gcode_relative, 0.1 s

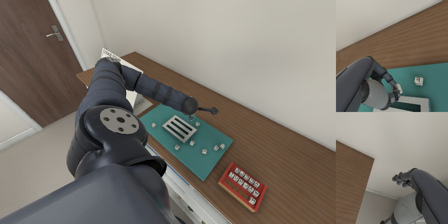R 486 -198 471, 0 0 -100, 100 0 0, 96, tips 15 -12 123, 21 106 124, 4 106 125, -13 107 122, -28 104 102. L 451 425 83, 4 3 -100, -70 -71 -5, 2, tips 15 -35 124, 16 -59 125, 7 -45 63, -10 -42 57, -22 -41 52. Base. Head 59 47. Camera 92 68 652, 35 58 -73, 85 -52 0

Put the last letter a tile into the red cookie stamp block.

T2 G91 G1 X-0.6 Y-25.9 Z0.7 A0.0 B0.0 C-0.9 S0.0
